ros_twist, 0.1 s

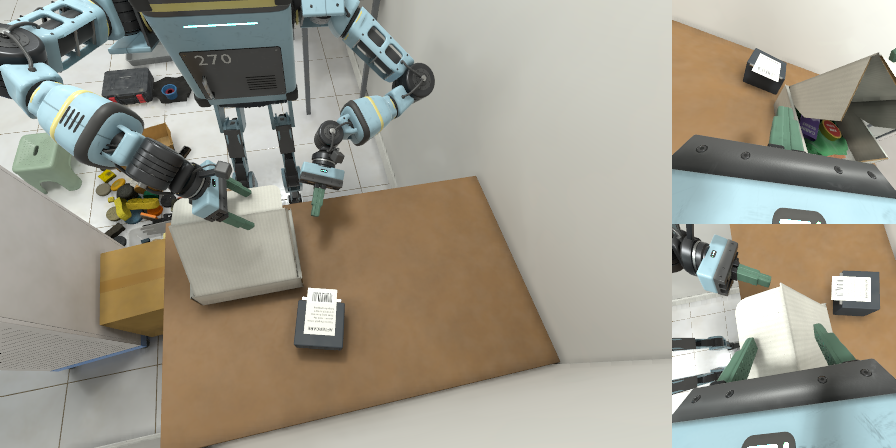R 556 15 258, 5 57 -82, 99 5 9, 80. L 529 173 149, 90 -28 -33, -22 -95 23, 0. Base. Camera 917 138 901, -42 10 -90, 15 99 4

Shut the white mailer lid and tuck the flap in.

right_twist: {linear: {x: 0.002, y: 0.045, z: 0.000}, angular: {x: 0.00, y: 0.00, z: 0.00}}
right_gripper: {position: 0.080}
left_twist: {linear: {x: 0.133, y: 0.002, z: -0.009}, angular: {x: -0.28, y: 0.65, z: -0.49}}
left_gripper: {position: 0.000}
cmd_vel: {linear: {x: 0.000, y: 0.000}, angular: {z: 0.00}}
